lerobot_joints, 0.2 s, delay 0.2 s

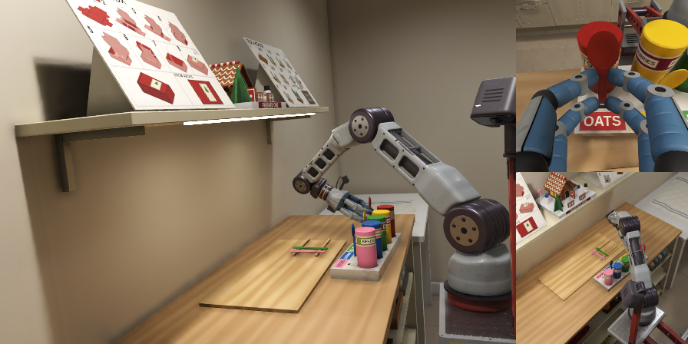R joints 32 45 82 -26 108 -114, 641 -337 105, -86 5 -50, 6 100 0, 7, tips 19 -10 147, 18 13 147, -18 10 145, -18 -11 146. Torso joints 329. Base. Camera 376 1289 467, 37 -92 -11, -93 -37 -9
{"j1.pos": 32.5, "j2.pos": 44.6, "j3.pos": 81.8, "j4.pos": -26.0, "j5.pos": 108.0, "j6.pos": -114.2, "grip.pos": 5, "thumb_x.pos": 18.7, "thumb_y.pos": -10.1, "thumb_z.pos": 146.5, "index_x.pos": 18.4, "index_y.pos": 12.7, "index_z.pos": 146.7, "middle_x.pos": -18.4, "middle_y.pos": 10.3, "middle_z.pos": 145.5, "ring_x.pos": -18.4, "ring_y.pos": -10.7, "ring_z.pos": 145.5, "t1.pos": 328.9, "forward.pos": 0.0, "left.pos": 0.0, "turn_left.pos": 0.0}

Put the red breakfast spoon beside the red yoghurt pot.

{"j1.pos": 32.7, "j2.pos": 46.1, "j3.pos": 81.2, "j4.pos": -25.9, "j5.pos": 108.2, "j6.pos": -114.8, "grip.pos": 0, "thumb_x.pos": 18.6, "thumb_y.pos": 0.9, "thumb_z.pos": 141.8, "index_x.pos": 18.4, "index_y.pos": -4.3, "index_z.pos": 139.9, "middle_x.pos": -18.4, "middle_y.pos": 11.8, "middle_z.pos": 145.5, "ring_x.pos": -18.4, "ring_y.pos": -12.2, "ring_z.pos": 145.5, "t1.pos": 328.9, "forward.pos": 0.0, "left.pos": 0.0, "turn_left.pos": 0.0}
